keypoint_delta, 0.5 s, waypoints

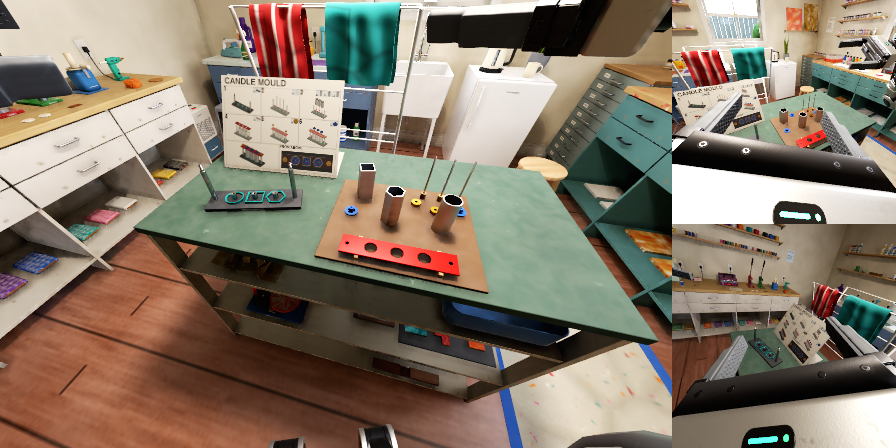R 123 -8 288, -74 7 67, 59 -40 70, 110. L -228 21 203, 66 7 75, 72 23 -65, 110. Base. Head -6 45. Camera 449, 0 71 71, 100 0 0

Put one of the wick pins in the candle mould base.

R500500501 L501500501 B531498404
